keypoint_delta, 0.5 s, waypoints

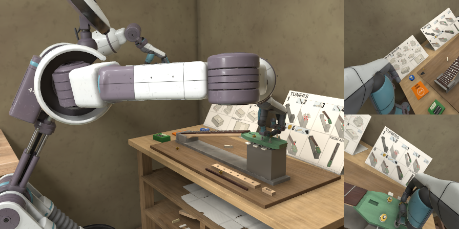R 359 396 1278, -1 100 0, 91 1 42, 0, tips 24 44 133, 27 71 136, 9 54 81. L -82 215 1880, 0 100 0, -94 0 -35, 42, tips 22 -16 147, 21 -101 148, 9 -55 93. Base. Camera 566, -1 23 97, 100 4 0

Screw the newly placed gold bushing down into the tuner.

R495500501503500515502500480t500505497i501494497m500502497 L500500500t499499500i500500500m500500499 B500500500
